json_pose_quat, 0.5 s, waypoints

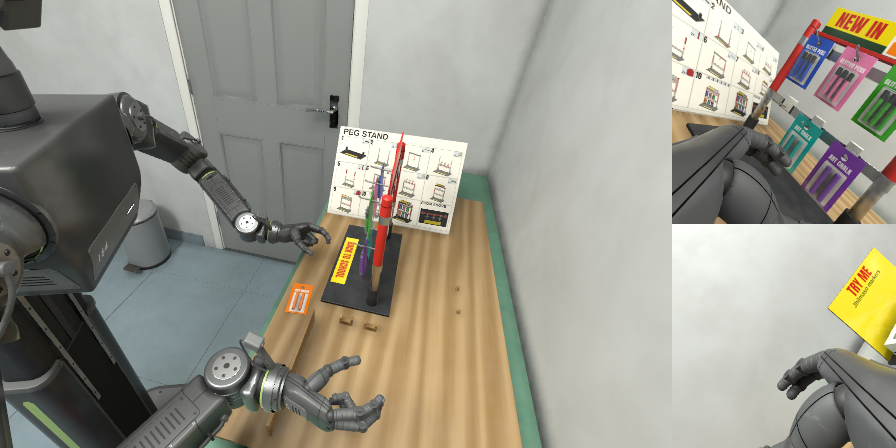R 513 -248 230, 95 31 7, 31 -95 0, 54, tips 12 6 105, 20 73 105, 5 72 105, -8 34 55, -18 32 50. L 481 196 109, 64 -74 -21, -76 -65 -7, 53, tips 13 -6 105, 20 -72 106, 6 -72 106, -8 -34 56, -18 -33 49. Base. Camera 424 -491 706, 12 79 -60, 99 -12 4
{"right": {"position": [0.513, -0.248, 0.230], "rotation": [0.114, -0.674, -0.108, -0.722], "gripper": 0.054, "thumb": [0.012, 0.006, 0.105], "index": [0.020, 0.073, 0.105], "middle": [0.005, 0.072, 0.105], "ring": [-0.008, 0.034, 0.055], "little": [-0.018, 0.032, 0.050]}, "left": {"position": [0.481, 0.196, 0.109], "rotation": [0.240, 0.696, -0.345, 0.583], "gripper": 0.053, "thumb": [0.013, -0.006, 0.105], "index": [0.020, -0.072, 0.106], "middle": [0.006, -0.072, 0.106], "ring": [-0.008, -0.034, 0.056], "little": [-0.018, -0.033, 0.049]}, "base": [0.000, 0.000, 0.000]}

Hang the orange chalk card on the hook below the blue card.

{"right": {"rotation": [0.113, -0.674, -0.108, -0.722], "thumb": [0.012, 0.006, 0.104], "little": [-0.017, 0.032, 0.050]}, "left": {"position": [0.460, 0.195, 0.102], "rotation": [0.286, 0.631, -0.553, 0.464], "middle": [0.005, -0.072, 0.106]}}
